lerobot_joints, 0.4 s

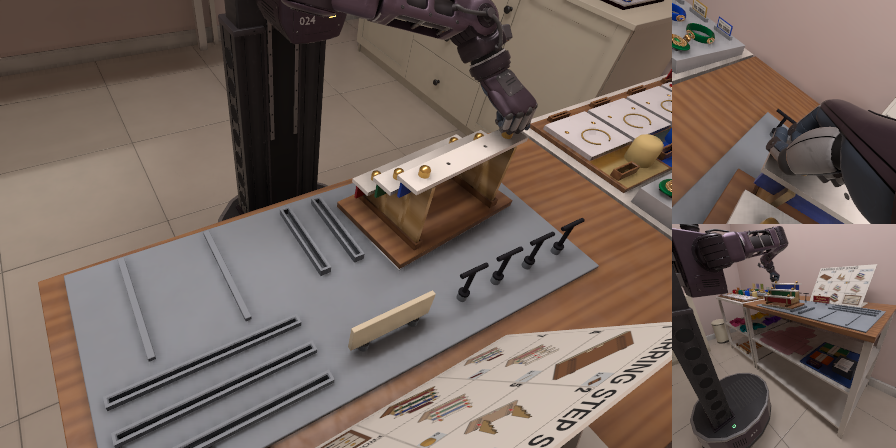R joints 105 4 -108 81 65 -55 89, 582 137 964, 6 21 -98, 99 11 9, 0, tips 29 55 85, 17 36 53, 5 33 54, -8 32 49, -18 31 46. Torso joints 600. Base. Camera 982 -501 1399, -57 40 -72, 51 86 8
{"j1.pos": 104.7, "j2.pos": 4.3, "j3.pos": -108.0, "j4.pos": 81.3, "j5.pos": 65.3, "j6.pos": -54.7, "j7.pos": 88.5, "grip.pos": 0, "thumb_x.pos": 29.3, "thumb_y.pos": 55.1, "thumb_z.pos": 85.3, "index_x.pos": 17.3, "index_y.pos": 35.6, "index_z.pos": 53.4, "middle_x.pos": 4.5, "middle_y.pos": 33.3, "middle_z.pos": 53.9, "ring_x.pos": -8.2, "ring_y.pos": 31.8, "ring_z.pos": 48.9, "little_x.pos": -18.4, "little_y.pos": 31.3, "little_z.pos": 45.9, "t1.pos": 599.7, "forward.pos": 0.0, "left.pos": 0.0, "turn_left.pos": 0.0}

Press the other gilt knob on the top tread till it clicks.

{"j1.pos": 102.6, "j2.pos": 4.0, "j3.pos": -108.9, "j4.pos": 81.1, "j5.pos": 63.0, "j6.pos": -54.0, "j7.pos": 89.8, "grip.pos": 0, "thumb_x.pos": 29.1, "thumb_y.pos": 55.4, "thumb_z.pos": 85.2, "index_x.pos": 17.3, "index_y.pos": 35.5, "index_z.pos": 53.4, "middle_x.pos": 4.5, "middle_y.pos": 34.3, "middle_z.pos": 53.7, "ring_x.pos": -8.2, "ring_y.pos": 31.9, "ring_z.pos": 49.4, "little_x.pos": -18.2, "little_y.pos": 31.3, "little_z.pos": 45.9, "t1.pos": 599.1, "forward.pos": 0.2, "left.pos": 0.0, "turn_left.pos": 0.0}
